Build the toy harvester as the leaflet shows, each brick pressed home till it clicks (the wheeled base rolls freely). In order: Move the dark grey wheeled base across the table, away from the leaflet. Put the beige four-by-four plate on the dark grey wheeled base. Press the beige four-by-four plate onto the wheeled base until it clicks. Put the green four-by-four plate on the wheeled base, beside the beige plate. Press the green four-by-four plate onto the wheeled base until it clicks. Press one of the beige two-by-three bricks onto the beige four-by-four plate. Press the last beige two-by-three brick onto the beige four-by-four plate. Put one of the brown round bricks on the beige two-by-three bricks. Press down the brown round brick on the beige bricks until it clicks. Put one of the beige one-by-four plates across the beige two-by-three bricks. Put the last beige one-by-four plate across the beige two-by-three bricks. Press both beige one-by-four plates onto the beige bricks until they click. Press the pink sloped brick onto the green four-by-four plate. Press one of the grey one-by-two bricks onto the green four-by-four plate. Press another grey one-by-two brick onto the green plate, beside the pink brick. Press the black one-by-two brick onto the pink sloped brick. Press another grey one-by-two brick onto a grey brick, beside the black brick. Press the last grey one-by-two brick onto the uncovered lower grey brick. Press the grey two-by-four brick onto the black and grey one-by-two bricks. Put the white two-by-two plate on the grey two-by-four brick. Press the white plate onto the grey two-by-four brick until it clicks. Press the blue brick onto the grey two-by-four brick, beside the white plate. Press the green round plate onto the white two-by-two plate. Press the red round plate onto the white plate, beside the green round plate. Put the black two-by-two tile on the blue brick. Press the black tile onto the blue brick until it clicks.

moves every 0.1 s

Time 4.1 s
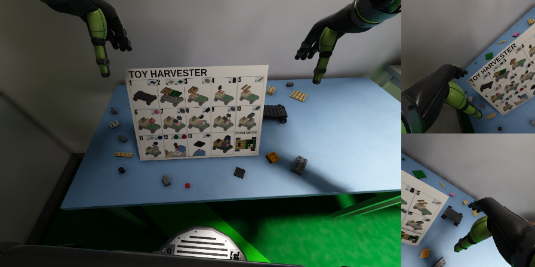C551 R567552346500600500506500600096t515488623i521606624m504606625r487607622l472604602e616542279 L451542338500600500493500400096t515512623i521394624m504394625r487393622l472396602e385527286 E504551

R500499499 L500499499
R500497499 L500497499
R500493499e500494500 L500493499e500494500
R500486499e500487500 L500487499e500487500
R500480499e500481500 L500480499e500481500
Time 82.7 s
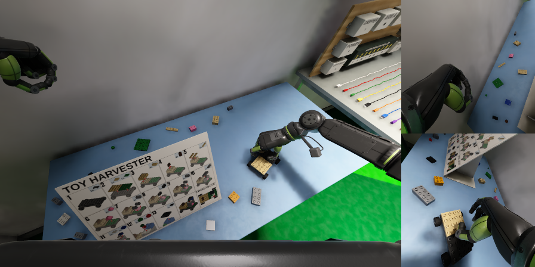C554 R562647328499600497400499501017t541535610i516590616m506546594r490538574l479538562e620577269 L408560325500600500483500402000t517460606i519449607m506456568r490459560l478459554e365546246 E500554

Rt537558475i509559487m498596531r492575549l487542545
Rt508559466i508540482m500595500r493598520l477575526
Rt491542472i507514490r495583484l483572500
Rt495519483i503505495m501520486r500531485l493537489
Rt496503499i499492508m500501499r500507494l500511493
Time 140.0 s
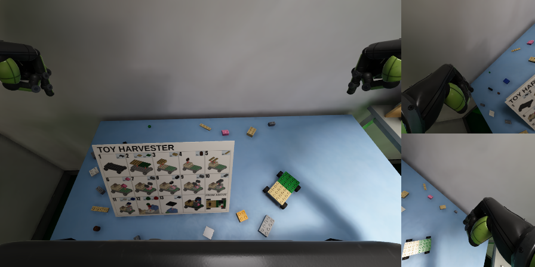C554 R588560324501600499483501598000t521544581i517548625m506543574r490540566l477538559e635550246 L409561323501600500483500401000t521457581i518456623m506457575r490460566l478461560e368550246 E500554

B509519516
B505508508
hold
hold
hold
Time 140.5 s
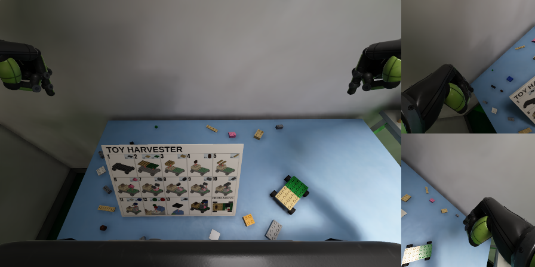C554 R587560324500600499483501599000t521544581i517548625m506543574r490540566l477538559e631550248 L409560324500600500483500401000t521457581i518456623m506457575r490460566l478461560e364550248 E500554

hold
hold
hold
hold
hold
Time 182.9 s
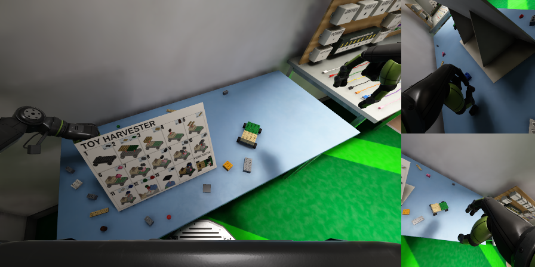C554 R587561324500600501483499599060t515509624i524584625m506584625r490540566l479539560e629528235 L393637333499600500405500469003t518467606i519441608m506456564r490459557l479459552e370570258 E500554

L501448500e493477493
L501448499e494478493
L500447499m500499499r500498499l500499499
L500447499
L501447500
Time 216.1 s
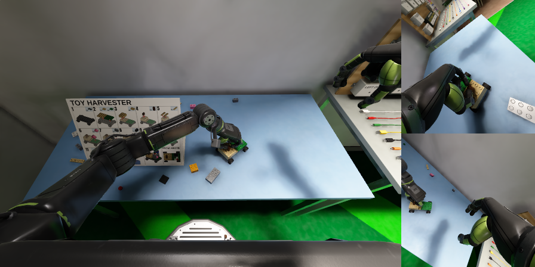C554 R587562324500600501483499599060t515509624i524584625m506584625r490540566l479539560e628528235 L528646337502600495401501484004t518467606i519441608m507455563r490457556l478458551e439597299 E500554

L499497499
hold
hold
hold
hold
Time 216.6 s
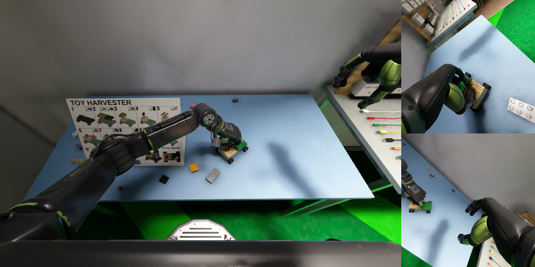C554 R587562324500600501483499599060t515509624i524584625m506584625r490540566l479539560e628528235 L528645337502600495401501484004t518467606i519441608m507455563r490457556l478458551e439597299 E500554

hold
hold
L500500499500499499500
L500501499
L499501499
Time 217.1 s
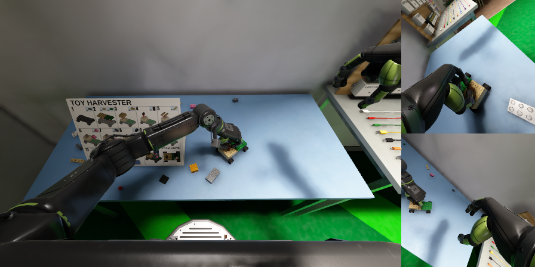C554 R587562324500600501483499599060t515509624i524584625m506584625r490540566l479539560e628528235 L528646337503600495401502484004t518467606i519441608m507455563r490457556l478458551e438598298 E500554

L499501499
hold
L499500499
L499500499
L499501499
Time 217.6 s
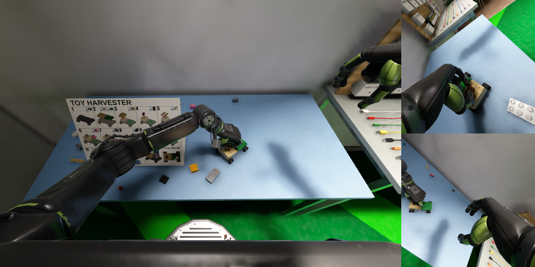C554 R587562324500600501483499599060t515509624i524584625m506584625r490540566l479539560e628528235 L528647337503600495401502484004t518467606i519441608m507455563r490457556l478458551e439598298 E500554

hold
L499500499
L499500499
hold
hold
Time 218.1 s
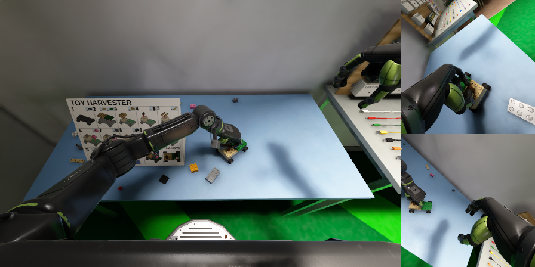C554 R587562324500600501483499599060t515509624i524584625m506584625r490540566l479539560e628528235 L528647337503600495401502484004t518467606i519441608m507455563r490457556l478458551e439598298 E500554

hold
L499500499
L499501499t501493496i501508497
hold
L499502499t501492496i501509496
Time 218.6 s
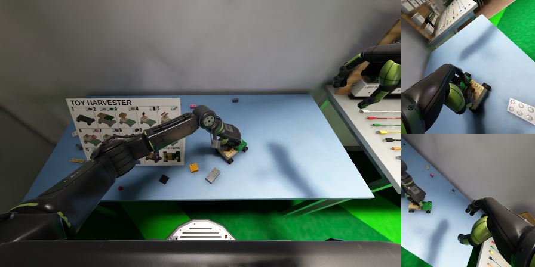C554 R587562324500600501483499599060t515509624i524584625m506584625r490540566l479539560e628528235 L528647337503600495401502484003t518466606i519441609m507455563r490457556l478458551e439598298 E500554

hold
L499502499
L499502499
hold
L499503498
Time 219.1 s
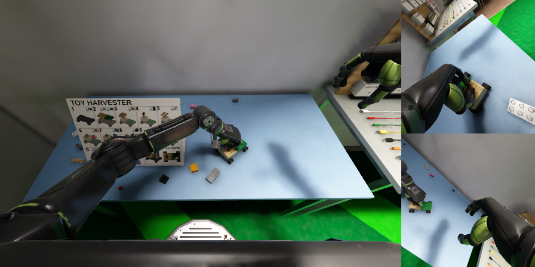C554 R587562324500600501483499599060t515509624i524584625m506584625r490540566l479539560e628527235 L528648338503600495401502484003t518466606i519441609m507455563r490457556l478458551e439598298 E500554

hold
hold
hold
hold
L498500499t500496498i500505498
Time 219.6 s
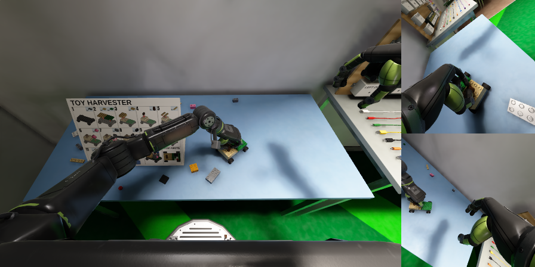C554 R587562324500600501483499599060t515509624i524584625m506584625r490540566l479539560e628527235 L529648338503600495401502484004t518466606i519441608m507455563r490457556l478458551e439598298 E500554

L498498499t500499500i500501500
Lt500502500i500498500
L499497499t500505501i500495500
Lt500507501i499492500m500501503r500501502l500501501
L499495499t500504500i499494499m500501507r500503503l501502505
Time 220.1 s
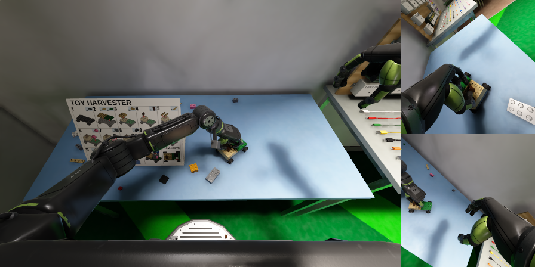C554 R587562324500600501483499599060t515509624i524584625m506584625r490540566l479539560e628527235 L528647337503600495401502484012t518472607i518435609m507456564r490458557l478458552e439598298 E500554

L499488499m500502507r500502506l500501503
L499479499i500500499m500501507r500501504l501502505
L499475499m500500505r500500503l500501504
L499477499r500500502
L500485499r500500502
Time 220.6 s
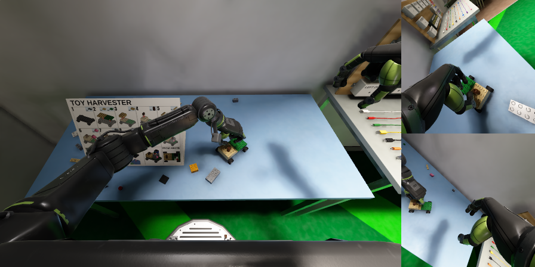C554 R587562324500600501483499599060t515509624i524584625m506584625r490540566l479539560e628528235 L528638337503600496401502483012t518472606i518434607m507457573r490460562l478461558e437595300 E500554

L500494499r500500502l501500502
Lr500500502
L499499499r500500502
hold
Li500500501r500500501
Lt513493503i499491505m499500506r500500502
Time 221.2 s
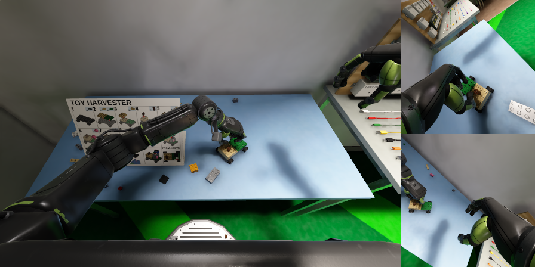C554 R587562324500600501483499599060t515509624i524584625m506584625r490540566l479539560e628528235 L528637337503600495401502484012t518472606i518434608m507456574r490460566l479461560e437595300 E500554

Lt534478500i500466510m498490532r500500516l500501504
Lt545460490i503441501m497447551r497474548l496493529
Lt536447475i507440489m498403530r491423547l487461544
Lt510444467i509458481m500402496r493402518l479425525
Lt492459473i507483489r496424489l483425498
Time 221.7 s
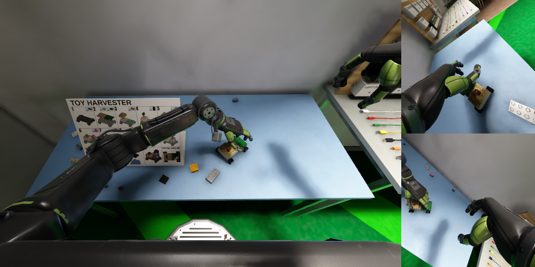C554 R587562324500600501483499599060t515509624i524584625m506584625r490540566l479539560e628528235 L528637337503600495401502484035t571417587i523366605m504369619r483393620l464427605e437595300 E500554

Lt486478485i503495496m501486491r500467482l494457486
Lt495498500i498510510m500507505r500490492l500489492
Lt497514510i491538524m499546520r501517510l501506505
Lt490530515i491571525m500588500r504570513l506537514
Lt477541510i495576514m502591464r507596480l515570495
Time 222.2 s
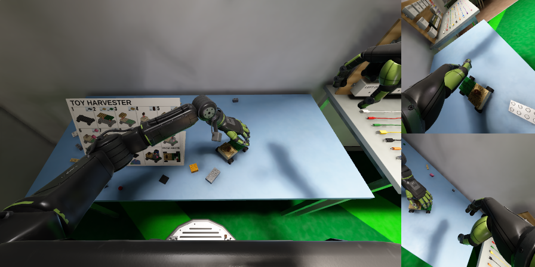C554 R587562324500600501483499599060t515509624i524584625m506584625r490540566l479539560e628528235 L528637337503600495401502484000t555410584i518396624m504399625r484385617l461393598e437595300 E500554

Lt468543498i500555501m502556452r506576454l517568467
Lt475532493i501526496m502518465r504532452l506541460
Lt486518496r501505477l504510473
Lt493507498i500504499m500502495r500500492l503500490
L499499499500500499500t497501498l502500495
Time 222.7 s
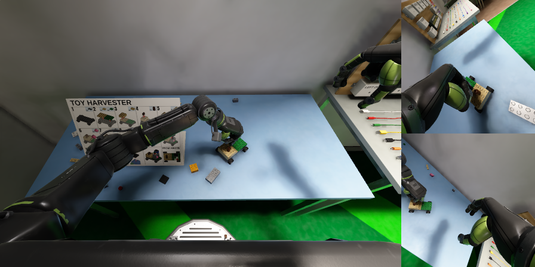C554 R587562324500600501483499599060t515509624i524584625m506584625r490540566l479539560e628528235 L528637337503600495401502484000t523455583i517451625m506456576r490460568l476461563e437595300 E500554

L497500499501500494500
L495502498501501489500
L494503498501501484500t499500498
L494503498501500481500
L494504498501500484500
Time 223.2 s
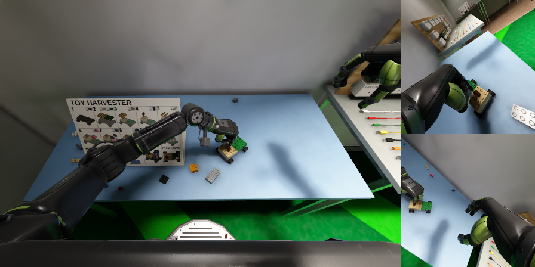C554 R587562324500600501483499599060t515509624i524584625m506584625r490540566l479539560e628528235 L527638337524597497404524485000t521456580i517452625m506457574r490460566l478462560e430602294 E500554

L496504498500500489500
L498502499
hold
hold
hold
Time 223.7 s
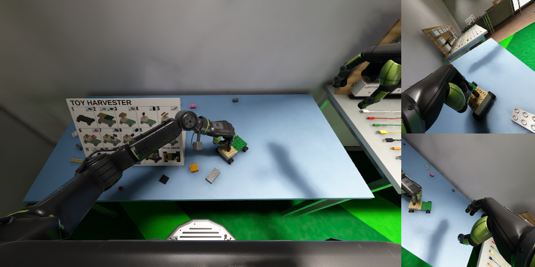C554 R587562324500600501483499599060t515509624i524584625m506584625r490540566l479539560e628528235 L527639337534594497407533485000t521456580i517452625m506457574r490460566l478462560e428605291 E500554

hold
L499502499
L501506500501500499500
L501508500
L500507499
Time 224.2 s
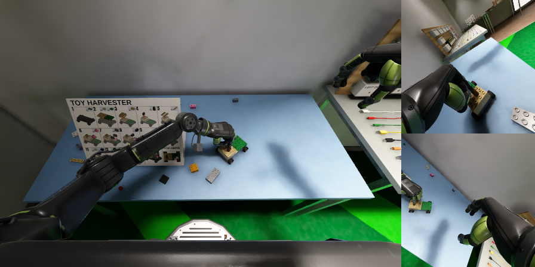C554 R587562324500600501483499599060t515509624i524584625m506584625r490540566l479539560e629528235 L527642337534594497407534485000t521456580i517452625m506457574r490460566l478462560e429606290 E500554

L500506499
L499506499
L498507499
Li500501500
L499507498i500502499
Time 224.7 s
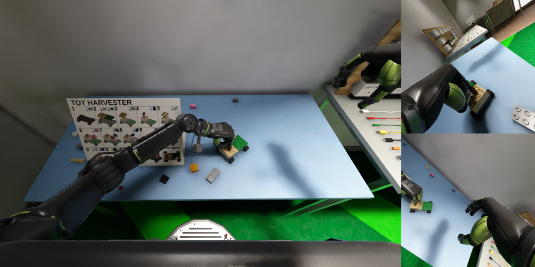C554 R587562324500600501483499599060t515509624i524584625m506584625r490540566l479539560e629528235 L527643338535594498407535485000t521456580i517450625m506457574r490460566l478462560e430606290 E500554

hold
hold
L498507498i500501500
hold
hold
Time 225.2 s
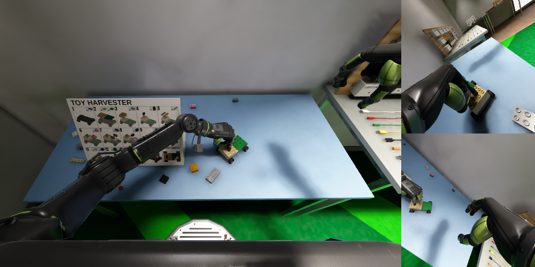C554 R587562324500600501483499599060t515509624i524584625m506584625r490540566l479539560e629528235 L528643338536593498407535485000t521456580i517453624m506457574r490460566l478462560e430607290 E500554

Li500499500
hold
hold
Li500498501
hold
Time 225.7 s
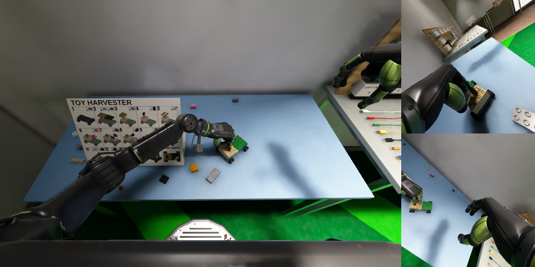C554 R587562324500600501483499599060t515509624i524584625m506584625r490540566l479539560e629528235 L528643338536593498407535485000t521456580i517453624m506457574r490460566l478462560e430607290 E500554

hold
Li499500500
Li500501499
Li500502499
Li500503499
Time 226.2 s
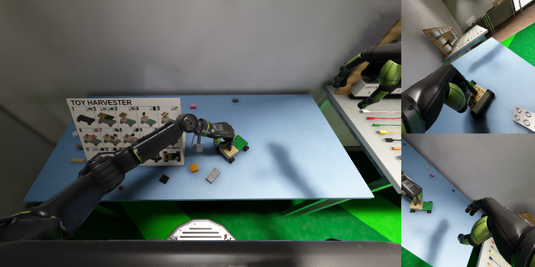C554 R587562324500600501483499599060t515509624i524584625m506584625r490540566l479539560e629528235 L528643338536593498408535485000t521456580i517450625m506457574r490460566l478462560e430606290 E500554

L498508497i500504499
Li501504499
Li500503499
hold
Li500502499
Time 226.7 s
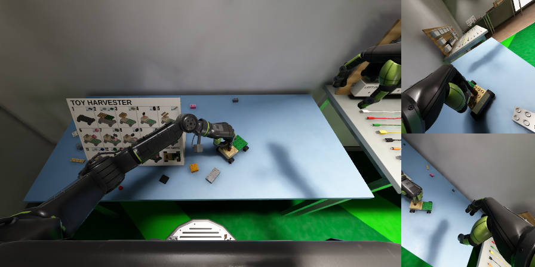C554 R587562324500600501483499599060t515509624i524584625m506584625r490540566l479539560e629528235 L528643338536593498408535485000t521456580i517452625m506457574r490460566l478462560e430607290 E500554

hold
L498507498
L498504498
L498502498
L498500498
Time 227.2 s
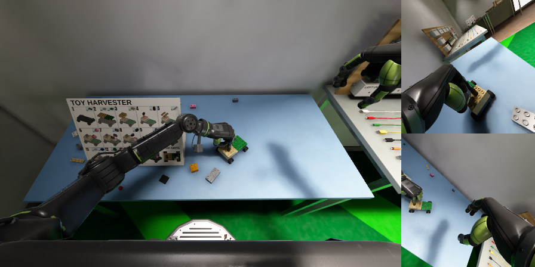C554 R587562324500600501483499599060t515509624i524584625m506584625r490540566l479539560e629527235 L527643337535594498407534485000t521456580i518454624m506457574r490460566l478462560e430606290 E500554

L498499499
hold
L499498499
L499497499
L499495499
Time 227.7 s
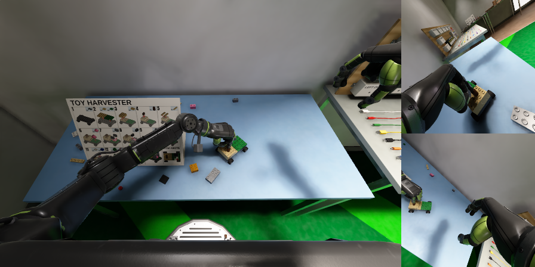C554 R587562324500600501483499599060t515509624i524584625m506584625r490540566l479539560e628528235 L527642337534594497407534485000t521456580i518455624m506457574r490460566l478462560e429606290 E500554

L499490499
L499485499i500498501
L499479499
L494472500499499500500
L484463502498496500500i500498501
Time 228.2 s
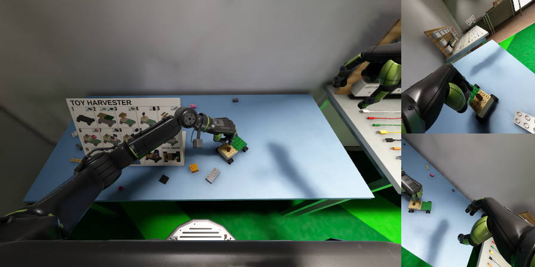C554 R587562324500600501483499599060t515509624i524584625m506584625r490540566l479539560e628528235 L526633337534594497407533484000t521456580i518453624m506457574r490460566l478462560e427603292 E500554

L473459504498493501500
L463462506498490501500
L457466507497489501500
L454471507496488502500
L453472508496487502500
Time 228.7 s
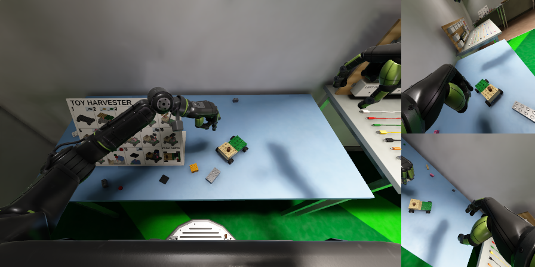C554 R587562324500600501483499599060t515509624i524584625m506584625r490540566l479539560e629528235 L507614341532595499411530466000t521456580i518453624m506457574r490460566l478462560e411596291 E500554

L453473508497486502500
L453474508497486503500
L453474508496485504500
L452473507496485504500
L452473503497484504500
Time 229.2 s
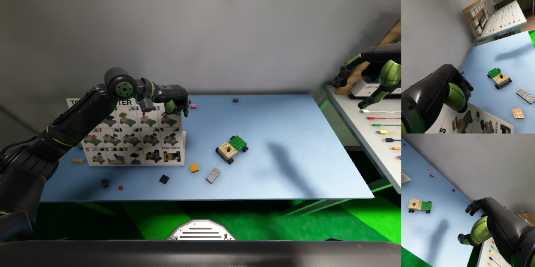C554 R587562324500600501483499599060t515509624i524584625m506584625r490540566l479539560e629528235 L481600345527596502423523441000t521456580i518453624m506457574r490460566l478462560e395587286 E500554

L452473500497484504500
L452473496497484505500
L453474493496484505500e474474484
L453474490496484505500
L454474486497485505500
